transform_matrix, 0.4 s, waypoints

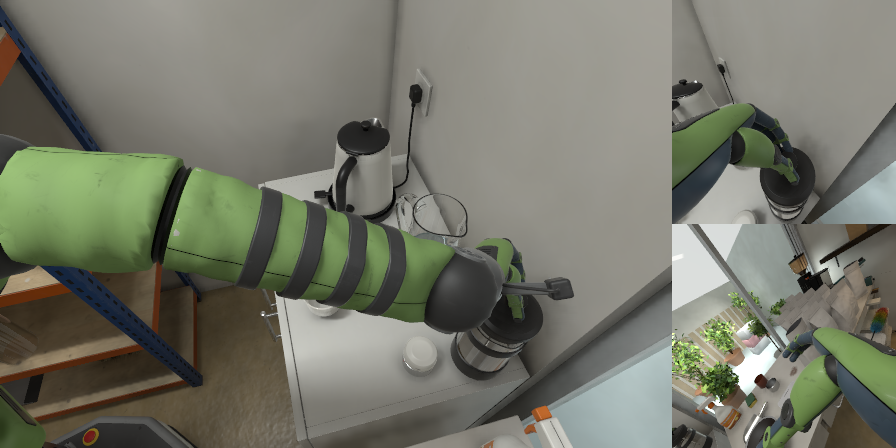R 477 -20 416, 34 82 -45, 93 -37 2, 118, tips 15 -28 141, 23 110 144, 6 110 144. L 686 769 243, 47 16 -87, 34 -94 1, 26, tips 16 -25 148, 24 -65 144, 6 -66 144. Camera 612 435 752, -35 51 -79, 85 52 -4
right matrix: 0.150 0.928 0.340 0.477 0.428 -0.371 0.824 -0.020 0.891 0.022 -0.453 0.416; gripper: 0.118; thumb: 0.015 -0.028 0.141; index: 0.023 0.110 0.144; middle: 0.006 0.110 0.144
left matrix: 0.816 0.340 0.468 0.686 0.302 -0.940 0.157 0.769 0.493 0.013 -0.870 0.243; gripper: 0.026; thumb: 0.016 -0.025 0.148; index: 0.024 -0.065 0.144; middle: 0.006 -0.066 0.144

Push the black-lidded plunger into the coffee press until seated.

right matrix: 0.149 0.928 0.341 0.477 0.427 -0.371 0.825 -0.020 0.892 0.022 -0.452 0.416
left matrix: 0.815 0.341 0.468 0.686 0.303 -0.940 0.157 0.770 0.494 0.013 -0.870 0.233; gripper: 0.011; thumb: 0.020 -0.059 0.143; index: 0.021 -0.042 0.135; middle: 0.006 -0.054 0.140
